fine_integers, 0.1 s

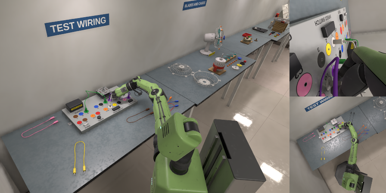R 401 -753 52, 56 -44 -70, 65 76 5, 3, tips 14 34 124, 15 61 126, 7 43 71, -10 40 64. Base. Camera 213 407 957, -3 -80 -61, -100 -3 9
40063,-75272,5205,8360,22145,-2898,296,1414,3370,12419,1542,6056,12575,654,4277,7055,-980,4027,6399,0,0,0

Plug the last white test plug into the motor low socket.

40295,-75336,6577,8326,22094,-2813,855,1570,2950,12486,1466,6373,12565,654,4378,7355,-987,4004,6526,-15,0,6
